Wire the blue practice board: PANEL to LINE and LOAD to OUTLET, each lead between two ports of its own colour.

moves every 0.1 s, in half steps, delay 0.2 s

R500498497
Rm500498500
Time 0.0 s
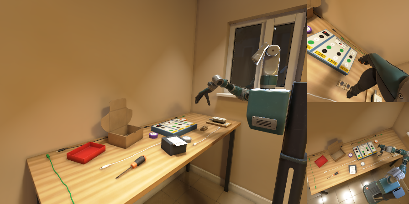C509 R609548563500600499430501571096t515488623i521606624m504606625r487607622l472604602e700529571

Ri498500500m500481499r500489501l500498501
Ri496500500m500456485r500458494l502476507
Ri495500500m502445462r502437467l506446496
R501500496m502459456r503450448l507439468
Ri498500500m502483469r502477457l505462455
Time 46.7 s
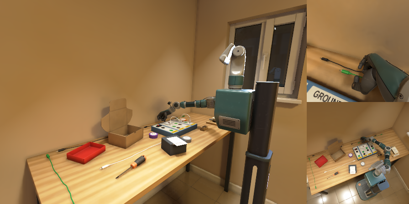C509 R523601604462584461429500570012t517527607i518566608m506543574r490540566l479539559e635549572

R461526458500496500500
R464530461500496500500e464512491
R473532470
R484528481t500503500i500497500
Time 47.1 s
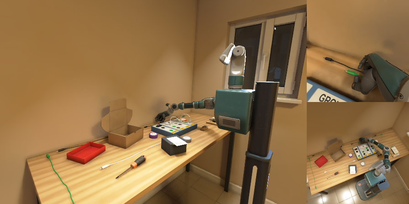C509 R517605598463584460428501569012t517527607i518566608m506543574r490540566l479539559e631550571

R494524491t500505498i500496498m500500499r500500499
R499516494t500502500i500498500m499500500r501500500
Rt501504498i501496498m500500499r500500499
R502508497t501508497i501491497m500500497r500500497l500501498
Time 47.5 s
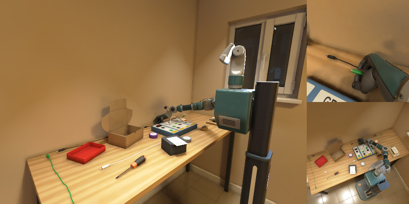C509 R514610596462584460427500569008t517531606i518564607m506543574r490540566l479539559e627552570

Rt500499500i500499501m500500501r500500501l500500501
Ri499503503l500500501
Rt500495502i499506503
Rt500498501i499503503
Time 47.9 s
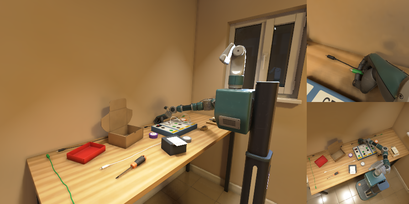C509 R514610596462584460427500569003t518533605i519559606m506543573r490540565l479539559e626553570

Rt500504501i500498502
Ri500497502
Rt500505500i500497501
Rt500502500i500496501
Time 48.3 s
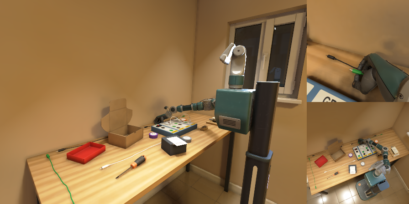C509 R514610596462584461428500569004t518532607i518559607m506543574r490540566l478539560e627553570

Rt500503498i500497499m500500499r500500499l500500499
R503508492t501510494i502490495m500500497r500500497l501500497
R503508492t502517489i503484490
Rt502517489m500500497r500500497l501501497
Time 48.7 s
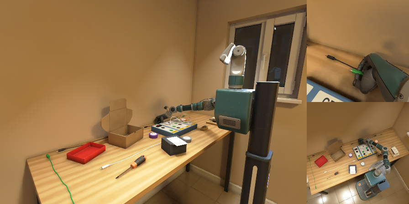C509 R514610596462584461428500569001t518534607i518558607m506543574r490540566l478539559e626553570

R503502492i503483490m500500497r500500497l501500497
R502492491m500500497l500500498
R502478491t502517490m500500497r500500497l500500498
R502460494t502517490m500500497r500500497l500500498
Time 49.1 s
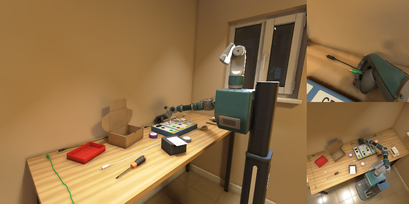C509 R514610596462584460428500569000t518536606i519558607m506543570r491540561l479539555e627553570

R500458497t501513493i503486492m500500497l500501498
R501476498t501508496i502491495m500500497r499501497l500501498
Rt501507496m500500497l500501498
Rm500501498
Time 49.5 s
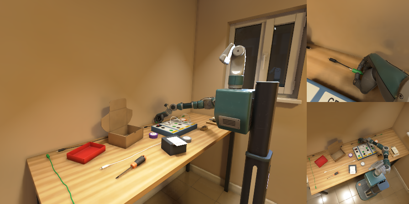C509 R514604595463584460428501569000t518536606i518558608m506543566r491540558l479540553e628550571

Rt500508496r500502499l500501499
hold
hold
hold
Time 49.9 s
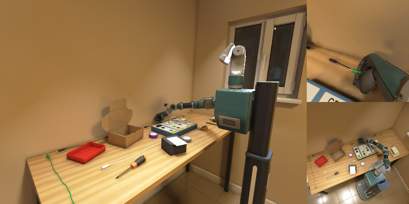C509 R514604596463584460427501569000t518536606i519558608m506544563r490542556l478541551e628550571

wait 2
R512474494
R524446491
R543420492t501509495m500501499r500501500e552460517
R556412489500496500500e564456515
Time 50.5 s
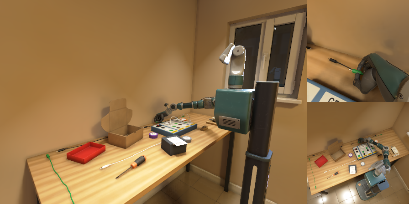C509 R515603595463584460427501569000t518535606i519558608m506544563r490542556l478542551e629549571

R564406488502492497500e565450514
R565408487506486495500t501511494i501489494
R568408486512482491500t502513493i502488493
R568410486514478488500t502515492i503486492
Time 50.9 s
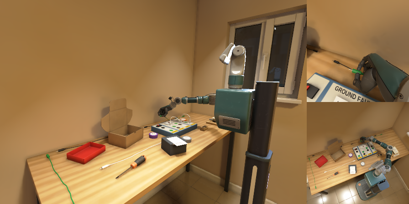C509 R525586594464584460426501567001t518536606i519558608m506545563r490543556l478542551e642540575

R568410486518474486500t502516490i503485490
R568412486521472486500t502518489i503483489
R570416487524470485500
R570418487524472485500
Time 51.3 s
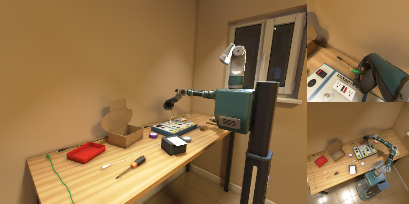C509 R539568592475590464417500557001t518536606i519558608m506545562r490543556l478542551e652532575

R565426487525472486500e532466494
R560432487526472489500e533468492
R556442489526472489500
R553452490527472490500
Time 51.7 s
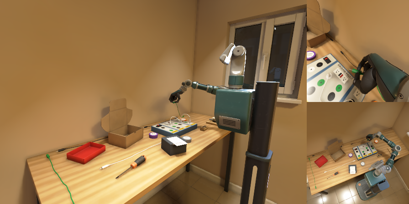C509 R554553591490597477408500540001t518536606i519558608m506545562r490543556l478542551e660525574

R548460489526472492500
R544468491528472493500t502516490i503484490
R542476491526472495500t502511493i502488493r499501499
R536482492528472496500t501508496i501492496m500500499
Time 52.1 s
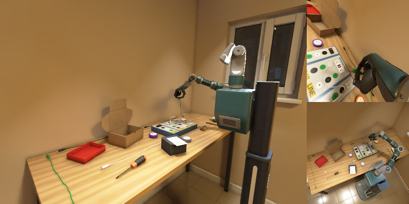C509 R565543590499600494402500521001t518536606i519558608m506545562r490543556l478542551e666521572

R533488492528472499500
R530496493528474499500
R526504492527474500500m500500501
R523510492527472500500
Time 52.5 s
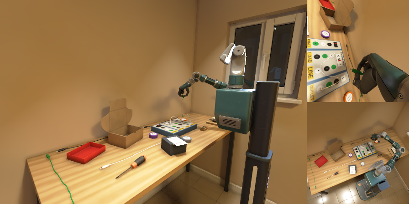C509 R573539590500599514400500501001t519536606i518558608m506545562r489544556l478542551e672520571

R520516493528472503500
R518520493528472506500
R516528495527474508500
R514532495527474508500
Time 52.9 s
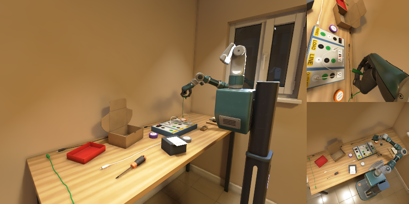C509 R578541590493594534402500480001t519536606i518558608m506545563r489544556l478542551e681523567

R512538494527472508500
R509540494527472510500
R508546496526472512500
R506550495525472514500
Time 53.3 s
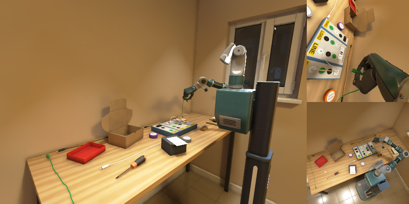C509 R580547590482586547407500464001t519536606i518558608m506545563r489544556l478542551e688525564

R504554495525472514500
R504560495524474515500
R502576497524478515500
R501592496519482514500
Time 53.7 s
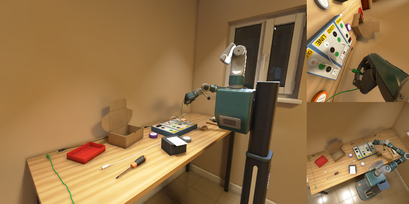C509 R581557590464575556415499447001t519536606i518558608m506545563r489544556l478542551e696527558

R499596494513488510500
R498590496
R497572498
R498556496
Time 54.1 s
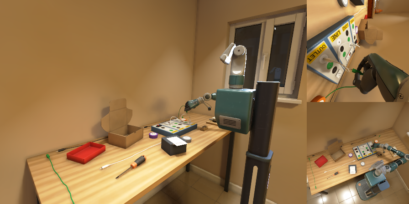C509 R580576590450563560423499436001t518536606i518558608m506545563r489544556l478542551e699529556

R499530494
R501510496t500508496i502491495
hold
hold
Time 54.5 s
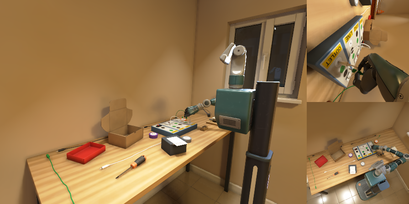C509 R580586590450563560423499436001t518536606i518558608m506545563r489544556l478542551e698530557

hold
hold
R496498495
R495498494
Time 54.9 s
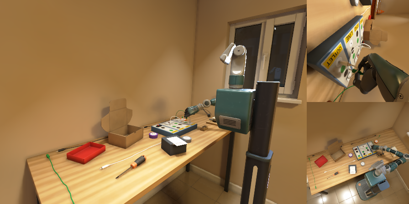C509 R580586590450563560423499436001t518536606i519558608m506545563r489544556l478542551e698530557

hold
R496496495
hold
R498498496
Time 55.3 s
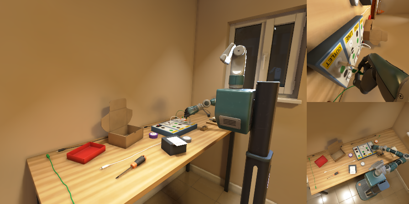C509 R580586590450563560423499436001t518536606i519558608m506545563r489544556l478542551e698531557

hold
R498502496504500505500
R498508496509500512500
R499510494512500514500
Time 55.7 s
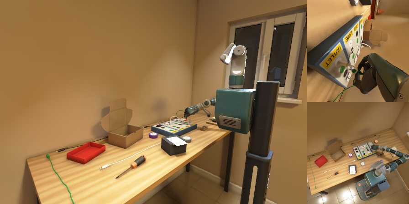C509 R580585590450562560423499436001t518536606i519558608m506545563r489544556l478542551e698531557

R499508494510500513500
R498504496507500508500
R497504498505500506500
R496502495505498506500
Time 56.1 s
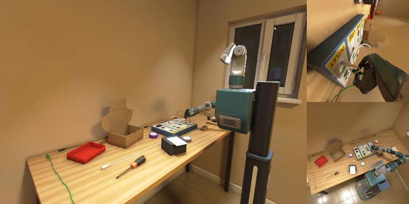C509 R580587590445554564423496436001t518536606i519558608m506545563r489544556l478542551e698531556

R496502495507498508500
R498504496507498508500
R497508498e502520497
R497508498502500504500e494502501
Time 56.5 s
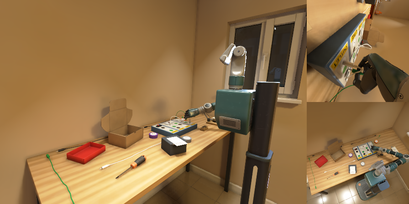C509 R580588590442549565424496436001t518536606i519558608m506545563r489544556l478542551e699532556

R495508496
R496516495502500501500
R498512499
R498510499
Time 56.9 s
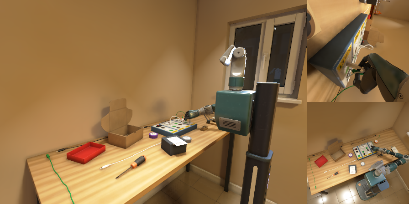C509 R580591590442548566423495436001t518536606i519558608m506545563r489544556l478542551e699535555

Rt501510495i501490494
Rt502512494i502488493r500499500
R497506498t503513493i503486492
Rt503515491i503485490
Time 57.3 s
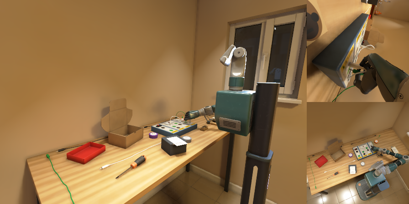C509 R580592590441547566423495436001t516536606i518558608m506545563r489544556l478542551e699537555

Rt503517490i504483489
Rt504518489i504482488
hold
hold
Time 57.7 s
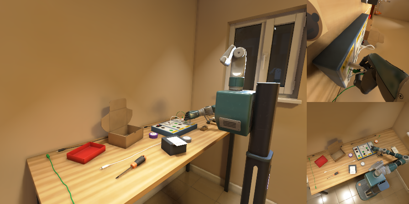C509 R580592590441547566423495436000t516536606i518558608m506545563r490543556l478542551e700538555

R495500496
R495490496
R494482498
R496474499
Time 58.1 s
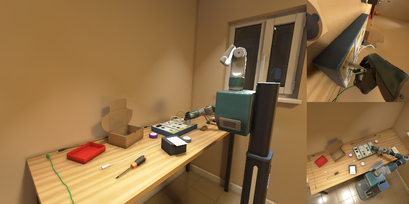C509 R580592590441547566423495436000t517536606i518558608m506545563r490543556l478542551e700537555

R497478498t502514492i503486491r500501500
Rt501509496i502490495m500500499r500501499l500501499
Rt501508496i502491495
hold
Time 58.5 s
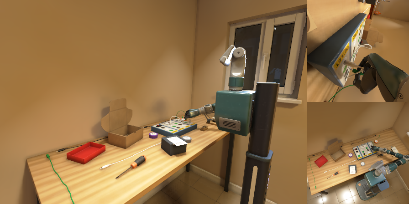C509 R580588590441547566424495436000t518536606i518557608m506545563r490543556l478542551e700535555

Rl500499501
hold
hold
hold
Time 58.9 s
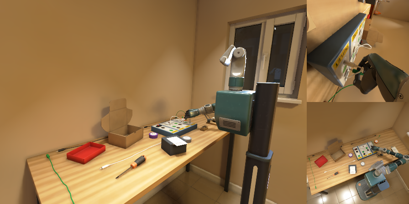C509 R580588590441547566424495436001t517536606i519557608m506545562r490544555l477542551e700535555

hold
R494500498504500501500
R494502501509500502500
R496504499
R498504499
R498504499
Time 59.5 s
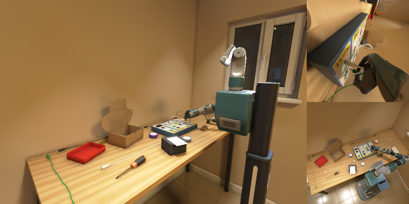C509 R580589591441544568424496436001t517536606i519557608m506545562r490544555l477542551e700536555

R498506499
R497508498
R497510498
R497510498
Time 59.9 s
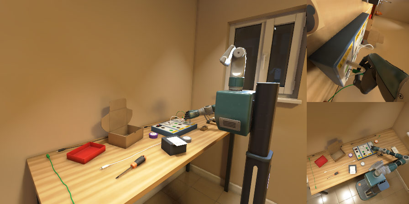C509 R580590591441544568424496436001t517536606i519557608m506545562r490544555l477542551e700537555

R497512498
R497508498
Rt502511495i502489494m500500501r500500501l501500500
Rt502512493i502487492
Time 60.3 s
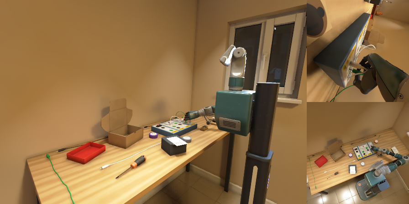C509 R580592591441544568423496436001t517536606i519557608m506545562r490544555l477542551e700539555

Rt502514492i502486491
Rt502516491i501484490
Rt503518489i503483488
Ri504482488
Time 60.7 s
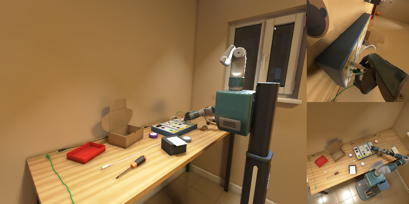C509 R580593591441544568423496436001t517536606i518557608m506545563r490544556l478542551e700540555

R498502496500500500500t504524484i505477483
R501506496497500498500t504525482i506476481
R502510497
R501512496497500498500t504526481i506475480
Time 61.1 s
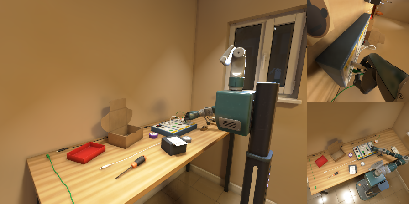C509 R580593591441544568423496436000t517536606i518557609m506545563r490544556l478542551e700540554

R502516494497500498500
R502518494
R501518496
hold
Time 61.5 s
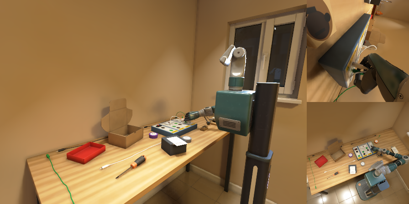C509 R581594591442546567423496436000t516537606i518558609m506545563r490544556l478542551e700539555

hold
hold
hold
hold
R499510494
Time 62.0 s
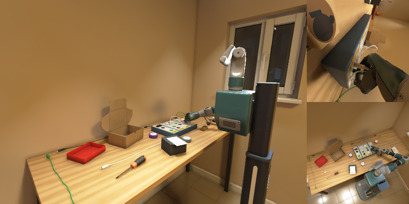C509 R581595591442547566423496436000t516537606i518558609m506545564r490544556l478542551e699539555

R499512494t506526481i507473479
R501514496i507473478
hold
hold
hold
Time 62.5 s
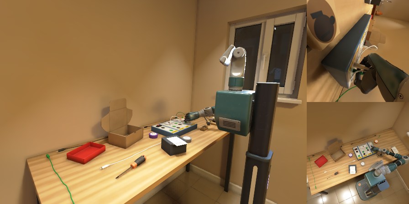C509 R581595591442547566423496436000t516537606i518558609m506545564r490544556l478542551e700540555

R494506498
R491498498
R491494498
R493490500
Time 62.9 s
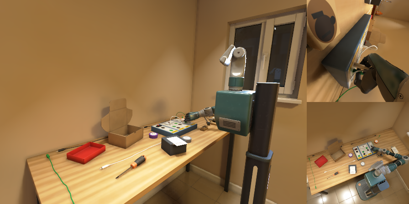C509 R581595591442547566423496436000t516538606i518558609m506545564r490544556l478542551e699540555

R494494498
R494496498t504523484i506475482m501500499r500500499
Rt503522485i505477483
hold
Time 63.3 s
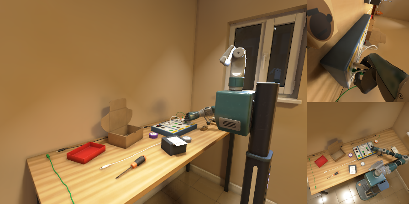C509 R581595591442548566423496436000t517537607i518558609m506545563r490544556l478542551e699539555

Rt503519487i505479485
Rt502515491i503483489m500501498l500501499
Rt503517489i504481487m500501499l500501500
Rt502516490i503483489m500500501r500500501l500500501
Rt501508495i501491494m500499505r500500503l501498503
Rt500498500i500501498m500499506r500499506l501498505
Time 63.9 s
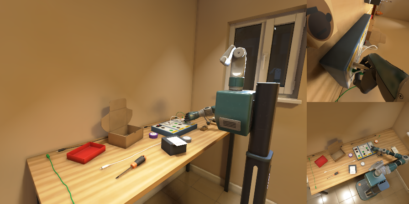C509 R580595591442547566423496436000t518537607i519558609m506545563r490543555l478542550e699539555

Rt500495501i499505499m500498508r500498505
R496498499t500495501i500506499m500500506r500499504l500499503
Rt499496500i499505500m500501506
Ri500501500m500500505r500500502l500500502
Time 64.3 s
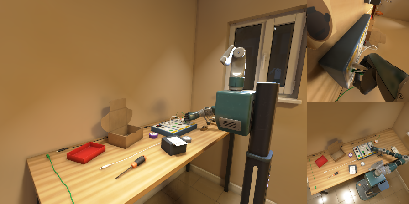C509 R580594591442547566424496436004t518533607i518560608m506543569r490542561l478540555e699539555

Rt500500499m500500505r500500502
Ri500499500m500500504r500500502l501500502
Rm500500501
Rm500500499r500499501e500512497
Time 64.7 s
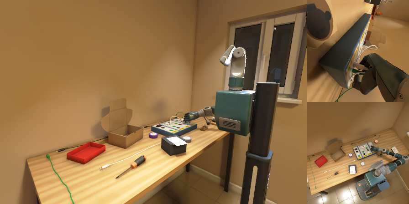C509 R580595591442547566423496436007t517531606i518563608m506543576r490542564l478540558e699539555

R497498498r500499501l500500501
Re504514495
Rm500500499r500499501
Re505516494
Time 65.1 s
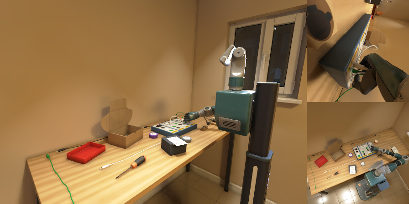C509 R580595591442547567423496436007t518531606i518563608m506543575r490541565l478539559e699541555

hold
Re503522492
R495498496e500526493
Re503530490
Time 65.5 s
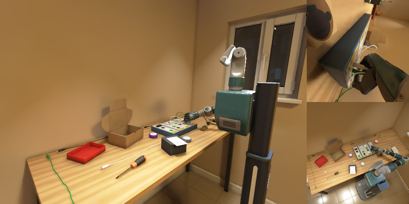C509 R580595591442547567423496436007t518531606i518563608m506543575r490540566l478540559e700542554

Re504532488
Re504538485
Re504548481
Re502560474
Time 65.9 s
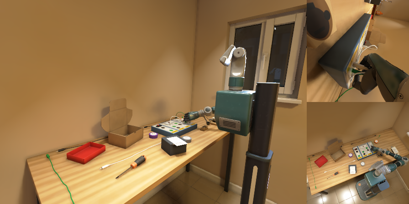C509 R580595591442547567423496436007t518531606i518563608m506543575r490540566l478540559e700547552

Re500574467
Re495580464
R500500497e488588459
Re481590456
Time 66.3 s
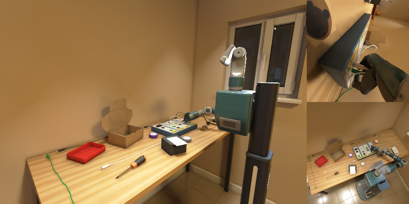C509 R580595591442547566423496436007t518531606i518563608m506543575r490540566l478540559e701557548

Re473592452
R501498498501500498500e464590451
R504492495t500496500i500504500e465574456
R510472487e488534476
